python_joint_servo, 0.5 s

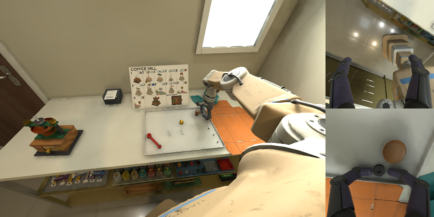R joints 82 48 -131 32 -54 35 112, 386 -621 2, 0 0 -100, 91 -41 0, 31, tips 0 -23 130, 0 24 130. L joints 169 22 -142 99 -80 65 -132, 317 297 438, 0 0 -100, 0 -100 0, 126, tips 0 75 146, 0 -74 147. Torso joints 513. Base. Head -36 42. Camera 88 -50 590, 60 -43 -67, -58 -81 0
right.servo_j([1.432, 0.846, -2.284, 0.557, -0.948, 0.606, 1.949])
right.gripper.move(0.031)
right.move_thumb(0.000, -0.023, 0.130)
right.move_index(0.000, 0.024, 0.130)
left.servo_j([2.953, 0.376, -2.473, 1.722, -1.388, 1.141, -2.297])
left.gripper.move(0.126)
left.move_thumb(0.000, 0.075, 0.146)
left.move_index(0.000, -0.074, 0.147)
torso.move(0.513)
base.move(0.000, 0.000, 0.000)
head.move(-0.623, 0.729)

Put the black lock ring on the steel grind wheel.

right.servo_j([1.492, 0.879, -2.266, 0.618, -1.003, 0.559, 1.925])
right.gripper.move(0.004)
right.move_thumb(0.000, -0.013, 0.127)
right.move_index(0.000, 0.010, 0.126)
left.servo_j([2.955, 0.378, -2.473, 1.723, -1.388, 1.140, -2.297])
